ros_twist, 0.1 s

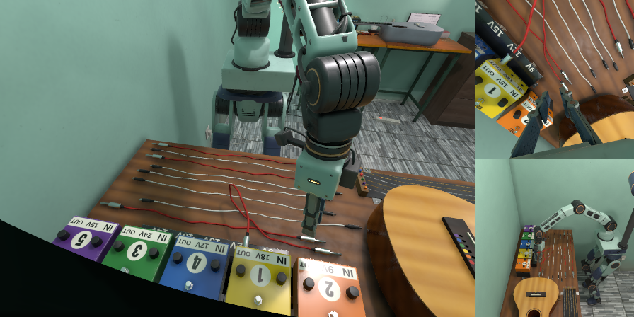R 655 160 149, 7 12 -99, -89 46 -1, 27. Base. Camera 908 25 545, -72 -6 -69, -9 100 1

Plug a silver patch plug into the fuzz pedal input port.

twist: {linear: {x: -0.013, y: 0.106, z: -0.100}, angular: {x: -0.02, y: 0.00, z: 0.83}}
gripper: {position: 0.027}
cmd_vel: {linear: {x: 0.000, y: 0.000}, angular: {z: 0.00}}
